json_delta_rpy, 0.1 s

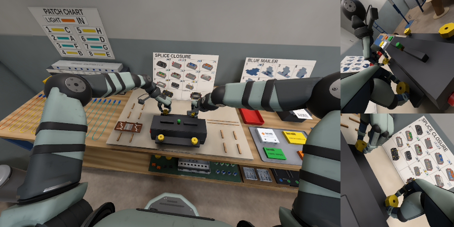R 560 -81 103, -1 0 -100, 97 26 -1, 11, tips 13 24 104, 13 59 105, 6 36 53, -9 35 49. L 563 81 102, 1 -1 -100, 7 100 -1, 13, tips 14 -22 104, 13 -57 105, 6 -38 53, -8 -35 48. Base. Head 6 49. Camera 132 8 583, 65 7 -75, 10 -99 0

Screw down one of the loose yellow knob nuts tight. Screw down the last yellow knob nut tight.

{"right": {"position": {"x": -0.2, "y": 0.2, "z": 0.4}, "rotation": {"roll": -0.1, "pitch": -0.2, "yaw": -11.4}, "grip": 0.00}, "left": {"position": {"x": -0.4, "y": -0.3, "z": 0.0}, "rotation": {"roll": -0.1, "pitch": -0.2, "yaw": -11.6}, "grip": 0.00, "ring": {"ring_x": 0.0, "ring_y": -1.0, "ring_z": -1.0}}}
